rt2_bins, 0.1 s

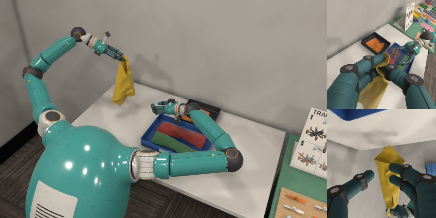R 489 -93 173, 29 86 -41, -95 32 0, 24, tips 0 -21 146, 12 20 147, -12 20 147. L 533 130 354, 31 -82 -49, -83 -48 28, 0, tips 0 3 146, 12 -3 147, -12 -4 147. Base. Camera -632 -590 1163, 71 29 -64, 42 -91 5

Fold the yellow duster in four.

0 129 129 129 128 128 133 206 128 128 128 128 128 128 128 128 128 127 128 128 139 128 118 255 128 128 128 128 128 128 128 128 128 128 128 128
